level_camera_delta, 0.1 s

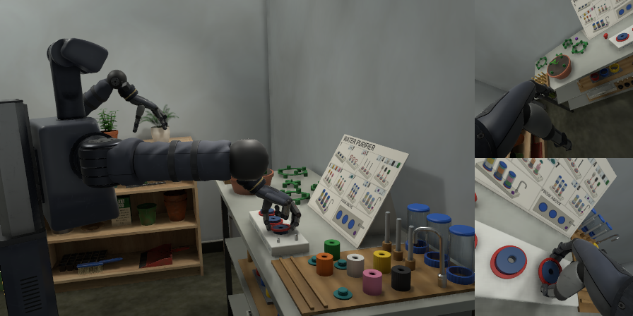R 109 451 1175, 7 100 -6, 99 -7 -8, 53, tips 16 11 124, 24 79 126, 6 79 125, -10 42 56, -22 41 51. L -354 189 1619, 0 100 0, -93 0 -38, 96, tips 15 12 123, 21 -106 124, 4 -106 125, -13 -107 122, -28 -104 102. Base. Camera 502, -1 20 98, 100 5 0

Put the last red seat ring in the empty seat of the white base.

R500503499506500505485t501512499i499494500m500494499r500500500l500500500 L500500500 B500500500
